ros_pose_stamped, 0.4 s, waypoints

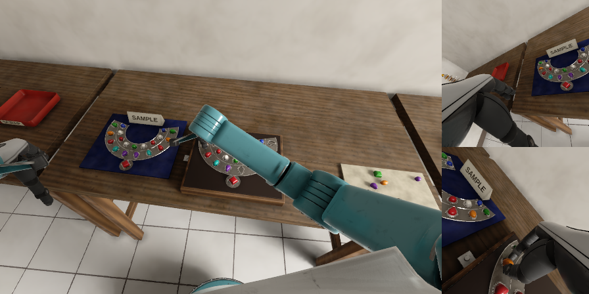R 551 -53 53, 1 0 -100, 99 -11 2, 3, tips 15 32 124, 16 57 126, 7 43 72. L 412 302 199, 2 1 -100, -94 -34 -2, 96, tips 15 12 123, 21 -106 124, 4 -106 125. Base. Head -12 53. Camera 121 -16 594, 59 -13 -80, -21 -98 0
right_pose: {position: {x: 0.5515, y: -0.0531, z: 0.0532}, orientation: {x: 0.744, y: 0.668, z: 0.004, w: 0.006}}
right_gripper: {position: 0.0030}
right_thumb: {thumb_x: 0.0149, thumb_y: 0.0323, thumb_z: 0.1244}
right_index: {index_x: 0.0162, index_y: 0.0572, index_z: 0.1259}
right_middle: {middle_x: 0.0065, middle_y: 0.0432, middle_z: 0.0720}
left_pose: {position: {x: 0.4124, y: 0.3022, z: 0.1994}, orientation: {x: -0.818, y: 0.575, z: -0.004, w: 0.009}}
left_gripper: {position: 0.0960}
left_thumb: {thumb_x: 0.0152, thumb_y: 0.0120, thumb_z: 0.1231}
left_index: {index_x: 0.0212, index_y: -0.1057, index_z: 0.1242}
left_middle: {middle_x: 0.0041, middle_y: -0.1062, middle_z: 0.1253}
base: {forward: 0.0000, left: 0.0000, turn_left: 0.000}
head: {pan: -0.211, tilt: 0.925}

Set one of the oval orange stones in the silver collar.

right_pose: {position: {x: 0.5515, y: -0.0531, z: 0.0502}, orientation: {x: 0.744, y: 0.668, z: 0.005, w: 0.006}}
right_gripper: {position: 0.0000}
right_thumb: {thumb_x: 0.0151, thumb_y: 0.0346, thumb_z: 0.1243}
right_index: {index_x: 0.0164, index_y: 0.0545, index_z: 0.1261}
right_middle: {middle_x: 0.0065, middle_y: 0.0432, middle_z: 0.0719}
